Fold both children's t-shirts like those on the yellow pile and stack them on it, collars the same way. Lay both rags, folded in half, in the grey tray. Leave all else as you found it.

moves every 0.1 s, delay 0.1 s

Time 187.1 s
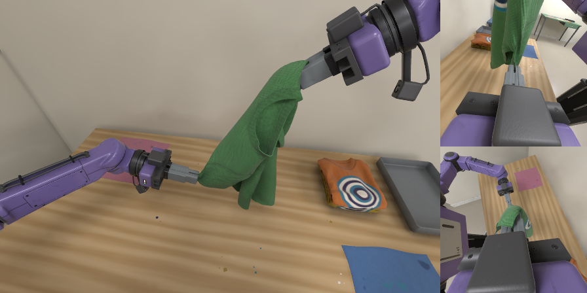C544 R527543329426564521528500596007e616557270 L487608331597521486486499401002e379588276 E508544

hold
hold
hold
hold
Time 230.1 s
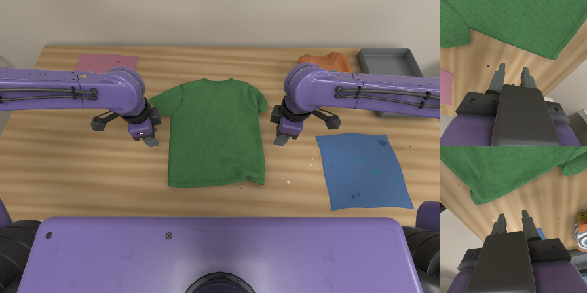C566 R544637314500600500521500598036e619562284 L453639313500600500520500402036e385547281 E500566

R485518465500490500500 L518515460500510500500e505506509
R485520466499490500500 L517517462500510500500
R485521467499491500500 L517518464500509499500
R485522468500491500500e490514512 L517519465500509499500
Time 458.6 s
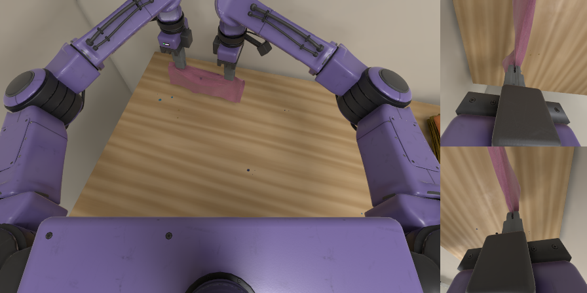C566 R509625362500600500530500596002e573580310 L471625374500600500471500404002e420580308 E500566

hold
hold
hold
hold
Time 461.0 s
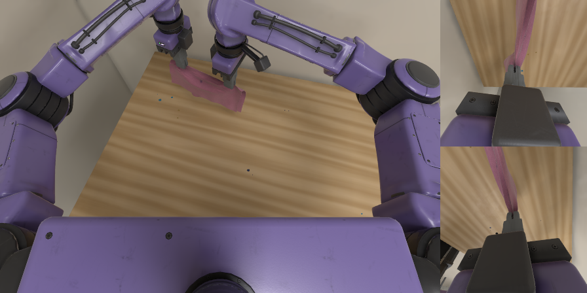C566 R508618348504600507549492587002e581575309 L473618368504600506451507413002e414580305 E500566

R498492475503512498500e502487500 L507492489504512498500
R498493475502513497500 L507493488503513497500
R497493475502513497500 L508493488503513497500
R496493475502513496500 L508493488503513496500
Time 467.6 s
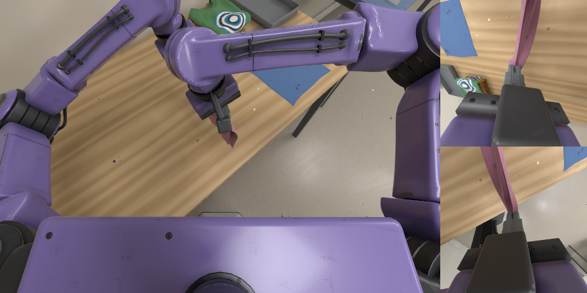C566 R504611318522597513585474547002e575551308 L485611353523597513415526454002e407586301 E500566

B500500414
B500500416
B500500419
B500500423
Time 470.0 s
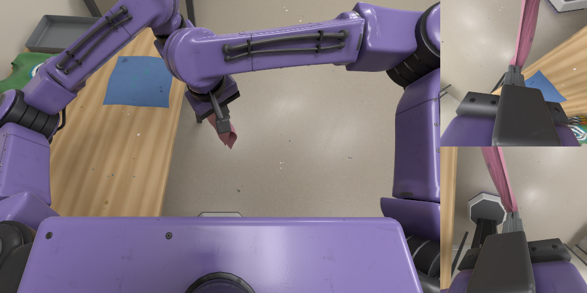C566 R504611319522597513584474547002e575551308 L484611353523597513415526454002e407586301 E500566

R500500501 B559500501
B564500501
B568500501
B571500501
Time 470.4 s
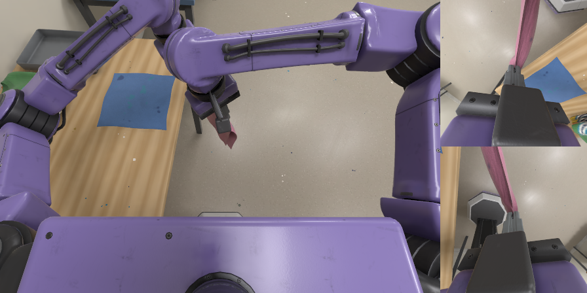C566 R504611319522597513584474547002e575551308 L484611353523597513415526454002e407586301 E500566

B572500501
B572500501
B571500501
B570500501
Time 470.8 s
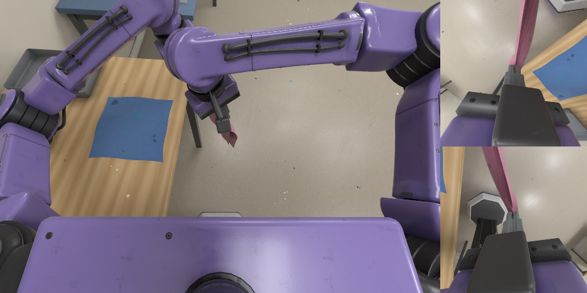C566 R504611319522597513584474547002e575551308 L484611353523597512415526454002e407586301 E500566

B566500501
B561500500
B555500500
B549500500
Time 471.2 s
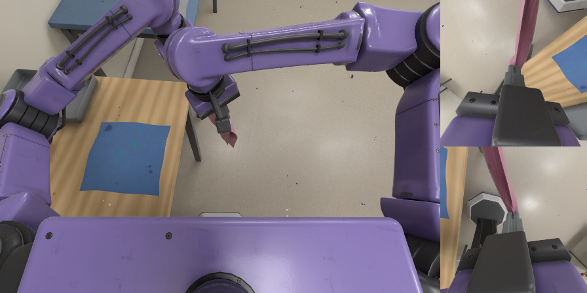C567 R504611318522597513584474547002e575551307 L484611353523597512415526454002e407586300 E500566

B541500501
B532500501
B523500500
B514500500
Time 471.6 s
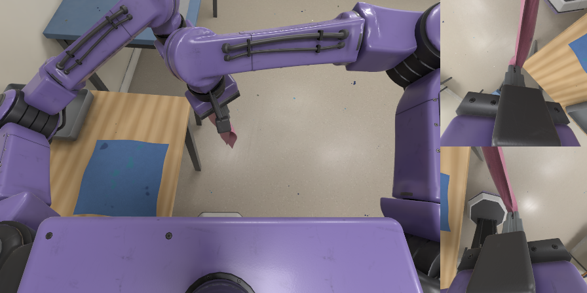C567 R504611318522597513584474547002e575551307 L484611353523597512415526454002e407586300 E500566

B506500501
B503500506
B506500515
B511500526
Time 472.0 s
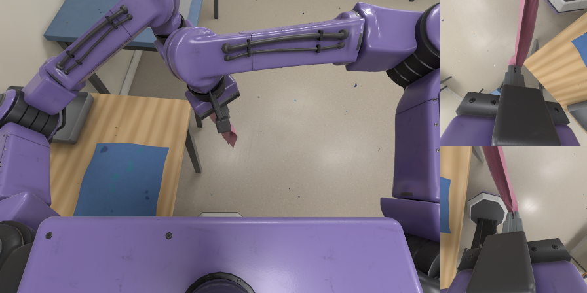C566 R504611319522597514585474547002e575551309 L484611353523597513415526454002e407586302 E500566

L498501502500499500500 B515500536
R498501502 B518501545
L498500501 B522501554
B525501561
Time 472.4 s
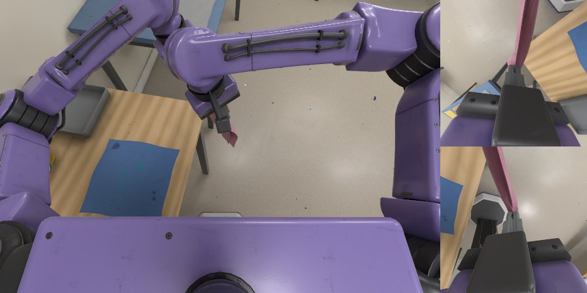C566 R503611318522597513585474547002e575551308 L484611353523597513416526453002e406586301 E500566

L498500500 B528502567
B530502574
B532502578
B533502580
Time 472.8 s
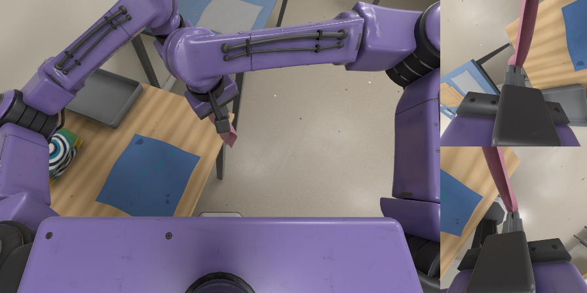C566 R503611318522597513585474547002e575551308 L484611353523597513416526453002e406586300 E500566

B535503583
B535503585
R499500500 B535503584
L499500500 B534503582
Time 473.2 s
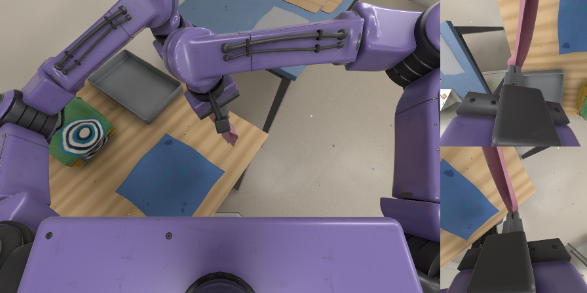C567 R503611318522597513585474547002e575551308 L484611353523597513416526453002e406586300 E500566

B533503579
B531502575
B529502569
B527502564
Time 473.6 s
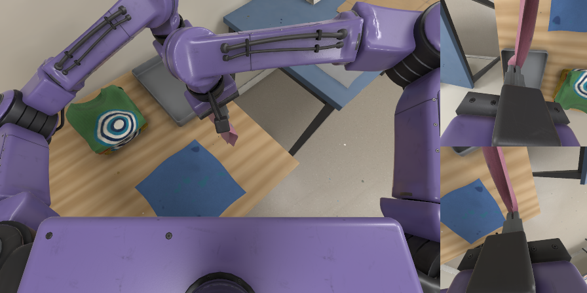C567 R503611318522597513585474547002e575551308 L484611353523597513416526453002e406586300 E500566

B524502558
B521501549
L501499499 B517501540
L502499499 B513501531
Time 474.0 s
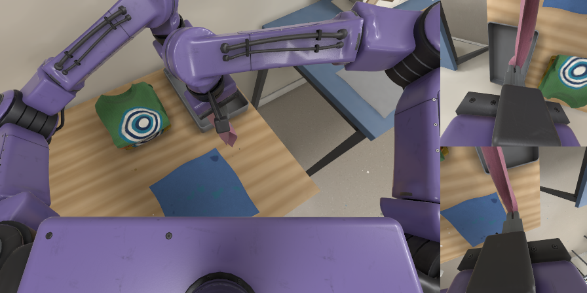C567 R503611318522597513585474547002e575551308 L484611353523597513416526453002e407586300 E500566

R502499499 B509501522
B505501512
R502500499 L502499499
hold
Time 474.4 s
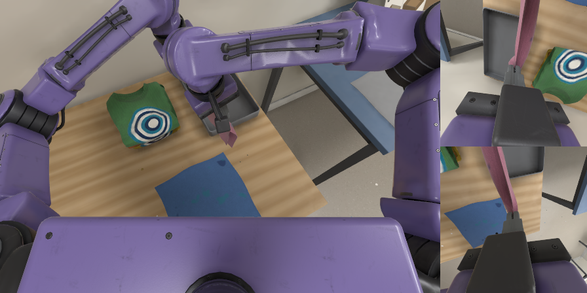C567 R504611318522597513585474547002e575551308 L484611353523597513416526453002e407586300 E500566

hold
L500500500
R500500500
hold
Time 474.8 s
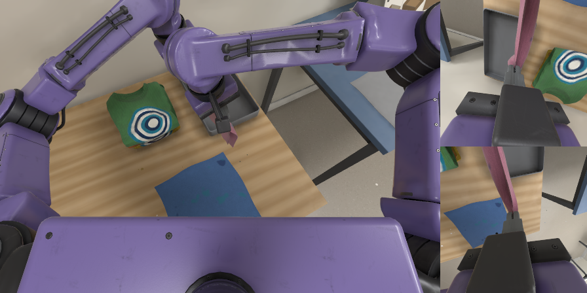C566 R504611318522597513585474547002e575551308 L484611353523597513416526453002e407586301 E500566

hold
hold
B500500500
hold
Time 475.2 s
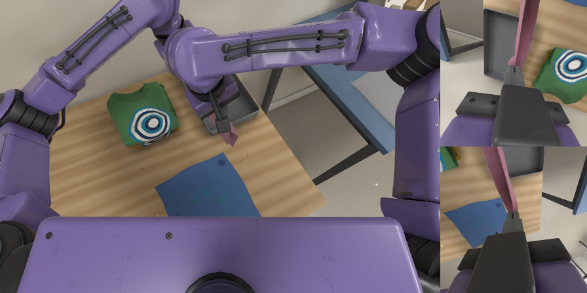C566 R504611319522597513585474547002e575551308 L484611353523597513416526453002e407586301 E500566

hold
R506500519501501498500 L507500520501501498500
R511501538502501496500e500505501 L513500540502501496500e526504511
R516501553502502494500e499508502 L519501555503501494500e536504515
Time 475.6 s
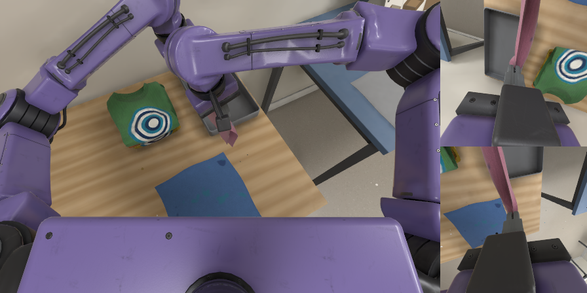C566 R505611321523596514584473546002e575551308 L485611356524596513416527454002e408586302 E500566

R518503557503502493500e497510503 L520503559504501494500e539504514
R518503554503501493500e496509503 L520504556504502494500e539501512
R518503550504501493500e495509503 L518504551505502494500e535495511
R517505546504501494500e494510503 L518506547505501493500e532489511
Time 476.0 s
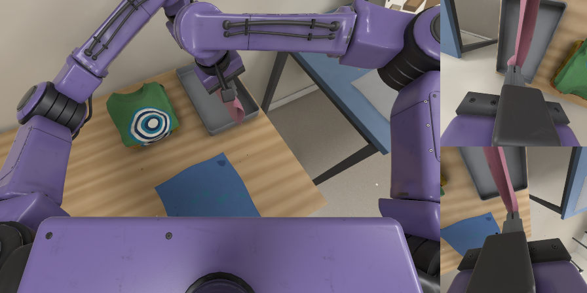C567 R510612340531594516583465544002e574554309 L492612375531594515417534456002e423586307 E500566

R517508545504500494500e493513503 L517508546505500494500e533488509
R516512544503500494500e493515504 L516512545504500494500e535490507
R516515541503500494500e492517504 L515515542504500494500e537492506
R515517534503500494500e493518503 L514517535504499494500
